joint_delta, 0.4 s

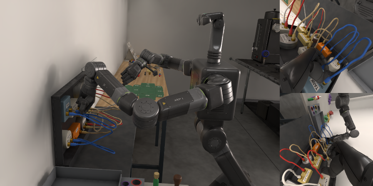R joints 85 61 -71 129 72 -51 -31, 446 -132 1140, 72 -1 -69, 1 100 0, 13, tips 17 27 106, 17 67 107, 7 44 74, -10 40 66, -22 39 59. L joints 75 24 -52 75 60 -95 -63, 602 175 1073, 41 46 -78, -2 87 50, 0, tips 17 -37 106, 19 -55 109, 6 -45 62, -10 -43 56, -22 -42 51. Torso joints 349. Base. Camera 320 1221 1513, 2 -96 -29, -100 -3 4

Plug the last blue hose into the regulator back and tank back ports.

R500500500500500500500501t500500500i500501500m500500500r500500500l501500499 L511483496463493496512500t501492496i502508495m500500500r500500500l500500500 B500500500
